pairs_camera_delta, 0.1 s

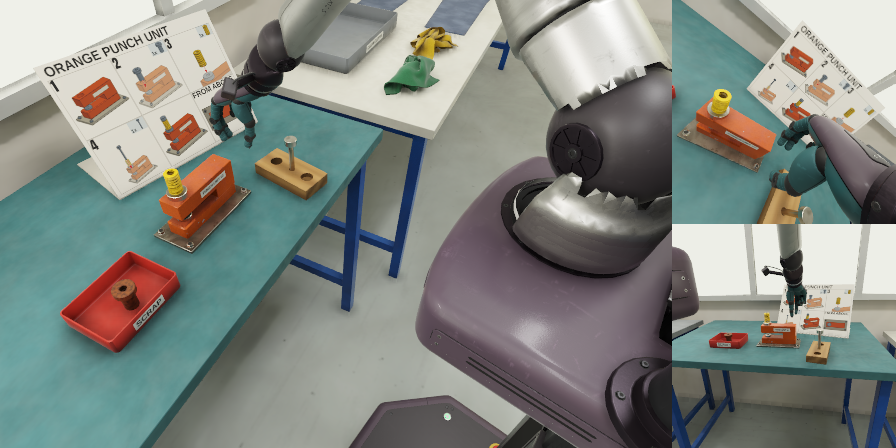R -198 -173 864, -3 70 72, -86 -39 34, 39, tips 15 20 124, 24 73 125, 7 74 126, -10 40 66, -21 39 59. Camera 683, 2 -69 -72

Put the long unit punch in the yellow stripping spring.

position x=+57 y=-27 z=+38 rotation rx=+0.5 ry=+2.1 rz=+1.5 grip=-1 thumb thumb_x=+0 thumb_y=+0 thumb_z=+0 index index_x=+0 index_y=+0 index_z=+0 middle middle_x=+0 middle_y=+0 middle_z=+0 little little_x=+1 little_y=+0 little_z=+0
